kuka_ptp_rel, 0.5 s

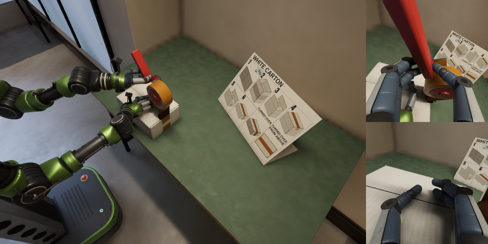R joints -6 0 91 63 -50 12, 654 -68 120, 96 21 -19, 26 -92 30, 20, tips 0 -19 145, 12 18 147, -12 18 146. L joints -39 11 107 -6 -33 122, 634 -105 293, 93 4 -35, 15 -95 28, 17, tips 0 17 145, 12 -20 148, -12 -14 146. Torso joints 629. Base. Camera 358 -689 855, 36 46 -81, 78 -62 0

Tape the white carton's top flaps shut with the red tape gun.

R: PTP_REL {A1 0.01, A2 0.05, A3 -0.06, A4 0.01, A5 -0.02, A6 0.00}
R: GRIP(21.6)
L: PTP_REL {A1 1.66, A2 -1.77, A3 1.70, A4 3.09, A5 1.14, A6 -1.77}
L: GRIP(2.5)
